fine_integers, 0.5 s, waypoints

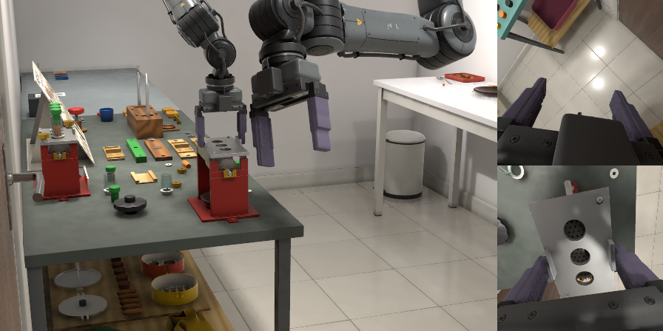R 258 -163 174, -1 0 -100, -96 28 0, 89. L 527 493 327, 18 44 -88, 29 -88 -37, 94. Base. Camera 1136 1326 593, -52 -81 -27, -84 54 0
25808,-16280,17443,18767,-25127,-34,8941,52709,49299,32720,-26731,-3522,-3342,9400,0,0,0

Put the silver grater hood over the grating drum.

25849,-16310,16566,18790,-25218,-71,7945,52726,49275,32735,-26731,-3522,-3343,9400,4,-1,0
